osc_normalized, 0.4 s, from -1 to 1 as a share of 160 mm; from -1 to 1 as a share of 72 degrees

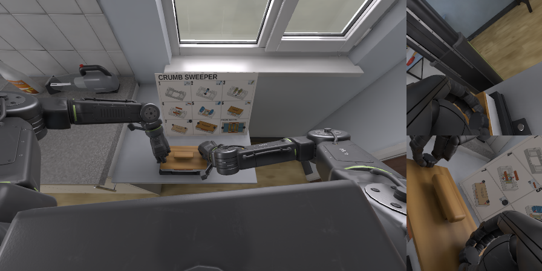R 323 -31 74, 0 0 -100, 90 45 -1, 19, tips 13 24 104, 20 56 105, 5 55 105, -9 36 47, -18 35 43. L 342 152 74, -1 -1 -100, 97 23 -1, 18, tips 13 -24 104, 20 -54 105, 5 -55 106, -8 -36 47, -18 -35 42. Base. Head -5 62. Camera 119 -4 652, 47 -4 -88, -9 -100 0

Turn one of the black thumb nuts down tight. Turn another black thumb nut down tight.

[0.000, 0.000, 0.000, 0.000, 0.000, 0.000, 0.90, 0.000, 0.000, 0.000, 0.000, 0.000, 0.000, 0.000, 0.000, 0.000, 0.000, 0.000, 0.000, 0.000, 0.000, 0.000, 0.002, 0.005, 0.001, 0.000, 0.000, 0.000, 0.92, 0.000, 0.000, 0.000, 0.000, 0.000, 0.000, 0.001, 0.005, -0.008, 0.000, 0.000, 0.000, 0.000, 0.000, 0.000, 0.000, 0.000, 0.000, 0.000, 0.000]
